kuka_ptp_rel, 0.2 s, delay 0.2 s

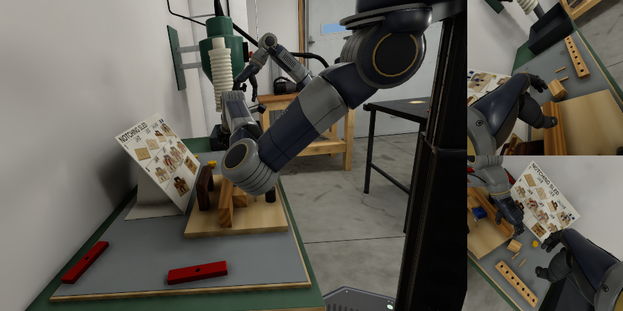R joints 47 67 -43 97 71 -99 -8, 503 -222 295, 0 1 -100, 77 64 0, 42, tips 15 18 124, 23 75 125, 6 75 125, -10 40 66, -22 39 60. L joints 19 54 -69 90 48 -67 5, 503 -52 127, 4 -4 -100, -61 79 -5, 68, tips 15 -5 125, 24 -88 126, 6 -88 126, -10 -40 66, -21 -39 59. Torso joints 633. Base. Camera 131 722 417, 41 -85 -33, -91 -40 -11

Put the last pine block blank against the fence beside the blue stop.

R: PTP_REL {A1 -0.03, A2 0.06, A3 0.03, A4 0.08, A5 0.03, A6 -0.07, A7 0.12}
R: GRIP(42.3)
L: PTP_REL {A1 -5.18, A2 0.35, A3 0.55, A4 -6.55, A5 -1.99, A6 2.15, A7 2.55}
L: GRIP(67.8)
